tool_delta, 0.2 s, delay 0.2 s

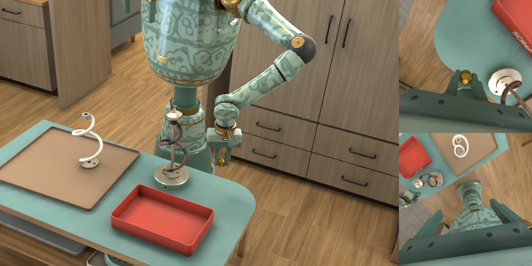R -167 590 1632, 0 100 0, -75 0 66, 110. L 135 991 1369, 0 100 1, -100 0 -3, 25. Base. Camera 1108, 3 54 84, 100 -6 0

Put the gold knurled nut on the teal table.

R500500500 L506478575500501503489 B500500500
